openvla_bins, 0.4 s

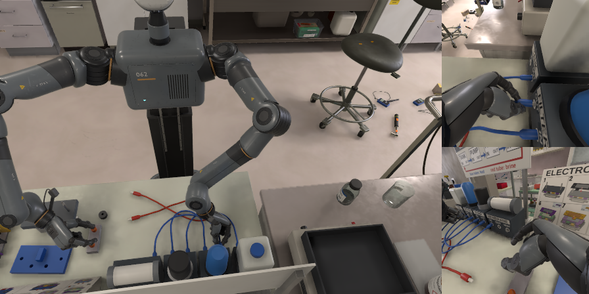R -448 303 983, 57 27 77, 40 73 -55, 19, tips 26 20 124, 26 72 125, 6 40 65, -13 38 59. L -10 349 1047, -12 96 26, -79 7 -61, 0, tips 24 -37 125, 25 -61 123, 6 -40 65, -13 -38 59. Base. Camera 1937, 6 -62 -78

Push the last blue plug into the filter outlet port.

128 128 128 128 128 128 51 128 128 128 128 128 128 128 128 128 128 128 128 128 129 129 128 128 128 0 127 134 128 128 128 128 128 128 128 128 128 128 128 128 128
